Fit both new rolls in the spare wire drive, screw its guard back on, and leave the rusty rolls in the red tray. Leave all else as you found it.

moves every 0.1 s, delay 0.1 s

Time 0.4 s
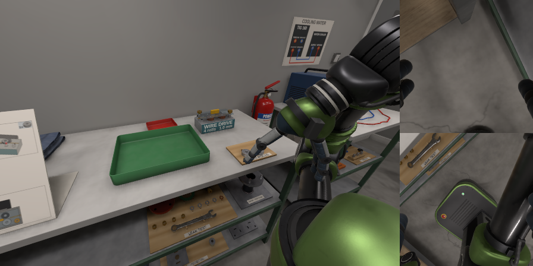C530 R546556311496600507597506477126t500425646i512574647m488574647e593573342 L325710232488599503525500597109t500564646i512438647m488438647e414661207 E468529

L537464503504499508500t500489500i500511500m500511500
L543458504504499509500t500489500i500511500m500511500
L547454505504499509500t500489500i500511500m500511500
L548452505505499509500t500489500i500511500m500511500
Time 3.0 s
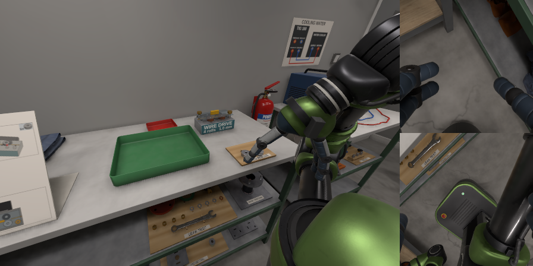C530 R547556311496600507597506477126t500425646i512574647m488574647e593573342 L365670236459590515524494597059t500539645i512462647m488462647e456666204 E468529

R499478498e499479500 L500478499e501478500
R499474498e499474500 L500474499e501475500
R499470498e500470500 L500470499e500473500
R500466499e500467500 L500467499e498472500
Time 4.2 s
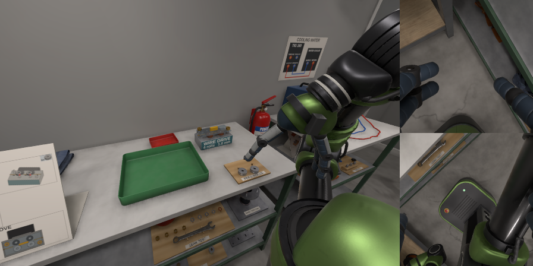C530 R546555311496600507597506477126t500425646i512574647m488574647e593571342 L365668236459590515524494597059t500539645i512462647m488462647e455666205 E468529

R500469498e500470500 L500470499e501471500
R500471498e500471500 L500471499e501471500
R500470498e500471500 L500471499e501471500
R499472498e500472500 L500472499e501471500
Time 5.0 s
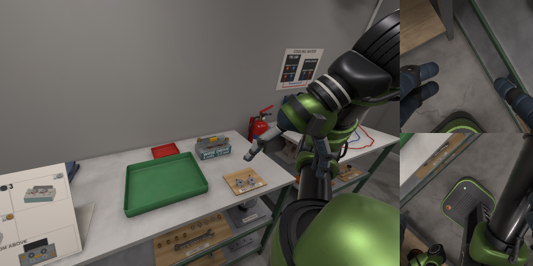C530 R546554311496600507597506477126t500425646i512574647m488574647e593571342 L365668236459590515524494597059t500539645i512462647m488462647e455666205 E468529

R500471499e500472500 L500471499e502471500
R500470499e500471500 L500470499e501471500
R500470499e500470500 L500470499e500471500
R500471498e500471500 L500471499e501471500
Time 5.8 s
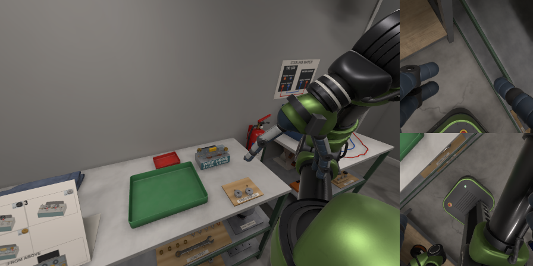C530 R546555311496600507597506477126t500425646i512574647m488574647e593571342 L365668237459590515524494597059t500539645i512462647m488462647e455666204 E468529

R499470498e500471500 L499470499e501471500
R500470498e500470500 L500470498e501471500
R500470498e500471500 L500470498e501471500
R500470498e500471500 L500471498e502471500
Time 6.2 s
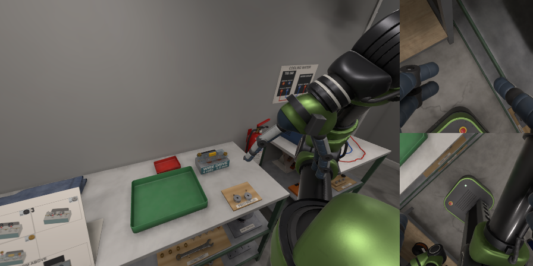C530 R546555311496600507597506477126t500425646i512574647m488574647e593571342 L365668236459590515524494597059t500539645i512462647m488462647e455666204 E468529

R500470498e500471500 L500471499e501471500
R500471498e499471500 L500471499e501471500
R500470498e500471500 L500470499e501471500
R500470498e500471500 L500470499e501471500
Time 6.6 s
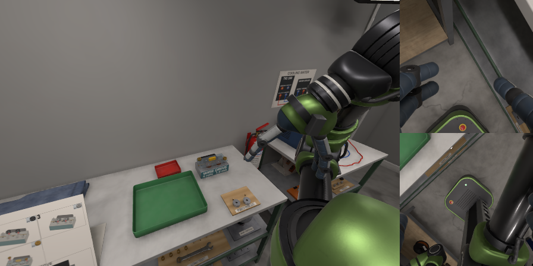C530 R546555311496600507597506477126t500425646i512574647m488574647e593571342 L365668236459590515524494597059t500539645i512462647m488462647e455666204 E468529

R500472498e500472500 L500472499e502471500
R500475498e500476500 L500476499e504471500
R499479498e499480501 L500480498e505474500
R499483498e499484501 L499484499e504480500
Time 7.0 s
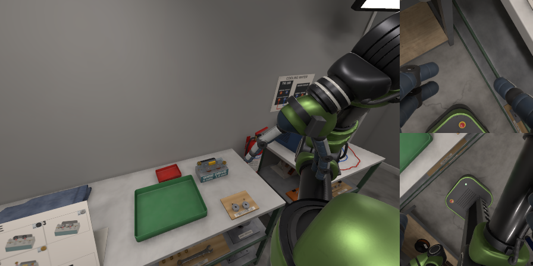C530 R546556311496600507597506477126t500425646i512574647m488574647e593573342 L365669237459590515524494597059t500539645i512462647m488462647e456666204 E468529

R499488498 L499488499e502487500
R500492498
hold
L500498498
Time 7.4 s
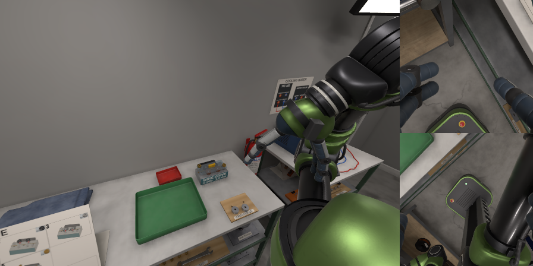C530 R546557311496600507597506477126t500425646i512574647m488574647e593573342 L365670237459590515524494597059t500539645i512462647m488462647e456666204 E468529

hold
hold
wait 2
B501496499
B502489497
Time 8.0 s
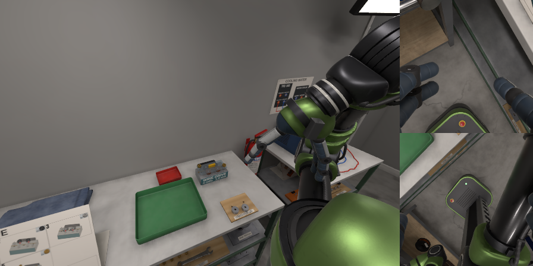C530 R546556311496600507597506477126t500425646i512574647m488574647e593573342 L365670236459590515524494597059t500539645i512462647m488462647e456666205 E468529

B504481495
B506473492
B507466490
B508460489
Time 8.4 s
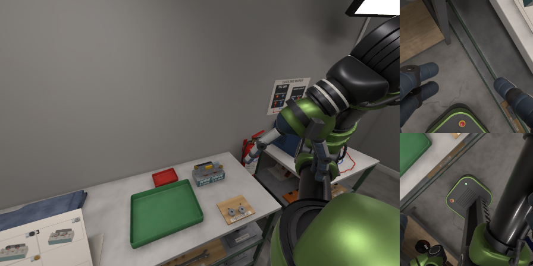C530 R547556311496600507597505477126t500425646i512574647m488574647e596573344 L365670237460590516524494597059t500539645i512462647m488462647e458666207 E468529

B509454488
B510449486
B511445484
B512441483
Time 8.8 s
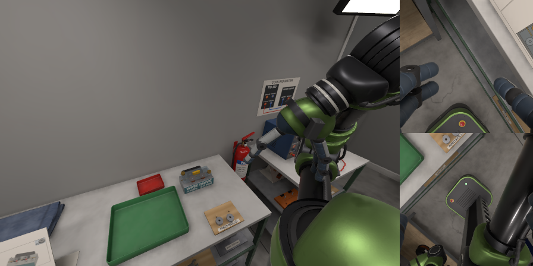C530 R547556311496600507597506477126t500425646i512574647m488574647e596573344 L365670237460590515524494597059t500539645i512462647m488462647e458666207 E468529

B513438482
B513436482
B513434482
B512434482
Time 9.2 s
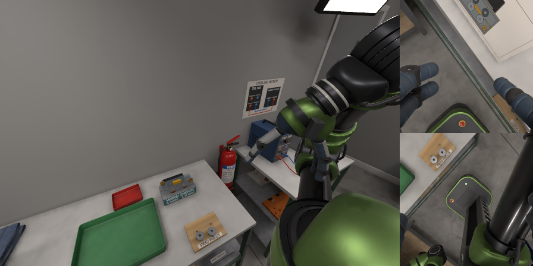C530 R546556311496600507597506477126t500425646i512574647m488574647e597573343 L365670236460590515524494597059t500539645i512462647m488462647e459666207 E468529

B512435481
B512437482
B513439483
B512443484
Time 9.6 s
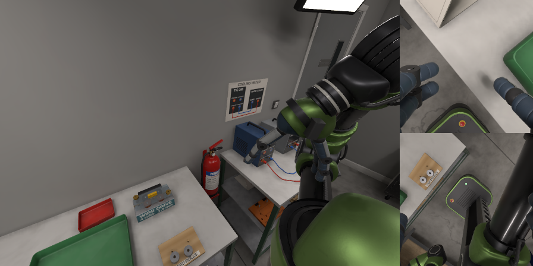C530 R546556310496600507597506477126t500425646i512574647m488574647e596573343 L365669236459590515524494597059t500539645i512462647m488462647e458666207 E468529

B511447485
B510452487
B509458488
B507464489
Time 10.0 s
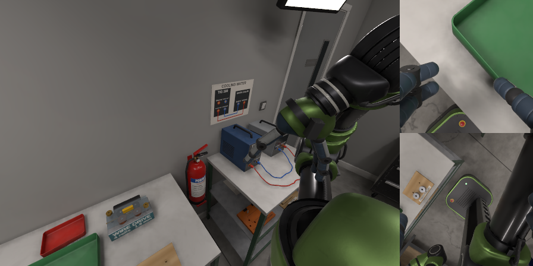C530 R546556310496600507597506477126t500425646i512574647m488574647e594572342 L365669236459590515524495597059t500539645i512462647m488462647e457666205 E468529

R498499497 B505471491
B504478494
B503485496
B502492498
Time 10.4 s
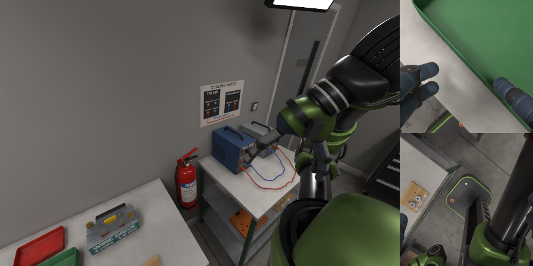C530 R546556310496600507597506477126t500425646i512574647m488574647e592572342 L364669236459590515524495597059t500539645i512462647m488462647e455666204 E468529

hold
hold
hold
hold
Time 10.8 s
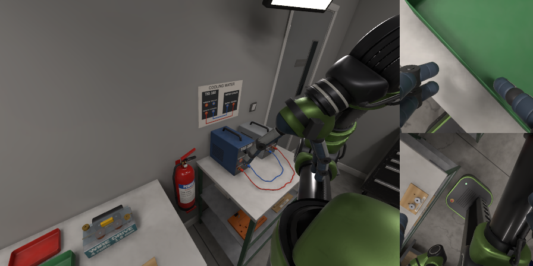C530 R546556310496600507597506477126t500425646i512574647m488574647e593573342 L365670236460590515524494597059t500539645i512462647m488462647e456666204 E468529

hold
hold
hold
hold
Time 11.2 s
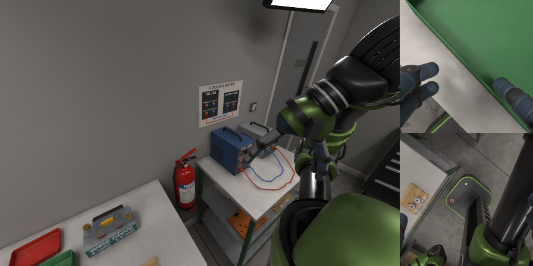C530 R546556311496600507597506477126t500425646i512574647m488574647e592573342 L365670236459590515524494597059t500539645i512462647m488462647e456666204 E468529

hold
E504504
E524521
E555548
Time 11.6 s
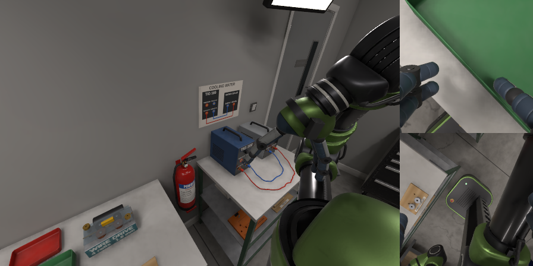C530 R547556310496600507597506476126t500425646i512574647m488574647e594573341 L365669238460590516525494597059t500539645i512462647m488462647e456666205 E468530

E586574
E603589
E600586
E575565
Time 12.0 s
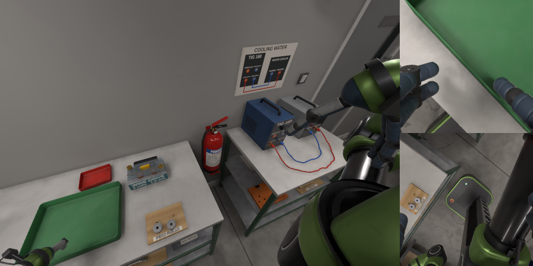C548 R574549292498600508583506445126t500425646i512574647m488574647e628566305 L378662286467590528556494582059t500539645i512462647m488462647e451659224 E488547

hold
hold
hold
hold
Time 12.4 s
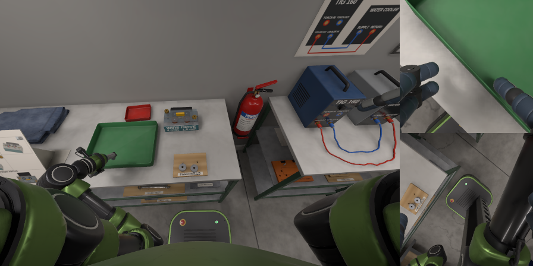C558 R585545278500600508570506429126t500425646i512574647m488574647e641562280 L392658312474590534572494569059t500539645i512462647m488462647e452655236 E500557

hold
hold
hold
R499498498 L499498499
R499492499e500493501 L499493499e500493500
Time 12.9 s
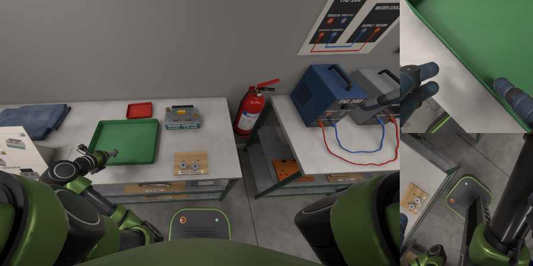C558 R585545278500600508570506429126t500425646i512574647m488574647e641562279 L392658312474590535572494569059t500539645i512462647m488462647e452655236 E500557

R499484499e500485501 L499485499e500484500
R499475499e500476500 L499476499e500476500
R498468498e500469500 L499469499e498473501
R499466498e500466500 L499466499e497472502
